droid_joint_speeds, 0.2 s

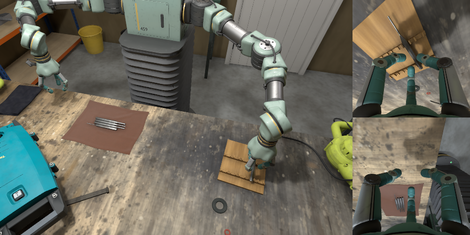R joints 97 67 -104 113 -121 99 44, 429 -363 113, 0 0 -100, -88 48 0, 48, tips 0 -32 147, 28 16 146, -28 16 146. L joints 87 55 -104 51 -108 91 54, 545 552 57, 0 0 -100, 6 100 0, 28, tips 0 22 146, 18 -11 146, -19 -11 146. Torso joints 311. Base. Camera 1035 388 787, -64 -18 -74, -28 96 1

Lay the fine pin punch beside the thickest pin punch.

[0.00, 0.00, 0.00, 0.00, 0.00, 0.00, 0.00, 0.66, 0.000, 0.000, 0.000, 0.000, 0.000, 0.000, 0.000, 0.000, 0.000, -0.05, 0.02, 0.02, 0.04, 0.01, -0.06, 0.04, 0.80, 0.000, 0.000, 0.000, 0.000, 0.000, 0.000, 0.000, 0.000, 0.000, 0.000, 0.000, 0.000, 0.00]
